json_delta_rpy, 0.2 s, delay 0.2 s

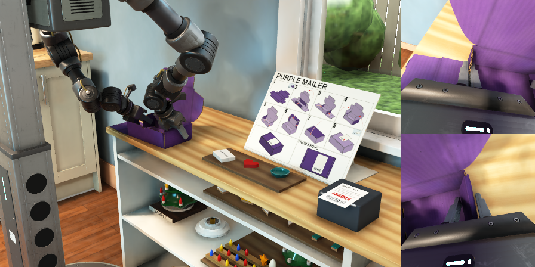R 466 -54 30, 57 5 -82, 6 -100 -1, 34. L 463 149 37, 80 4 -59, 6 -100 0, 2. Base. Camera -578 -1349 634, 62 71 -34, 75 -66 -1

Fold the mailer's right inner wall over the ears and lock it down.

{"right": {"position": {"x": 0.5, "y": 0.7, "z": -2.5}, "rotation": {"roll": -0.3, "pitch": 1.4, "yaw": -0.3}, "grip": 0.30}, "left": {"grip": 0.00}}
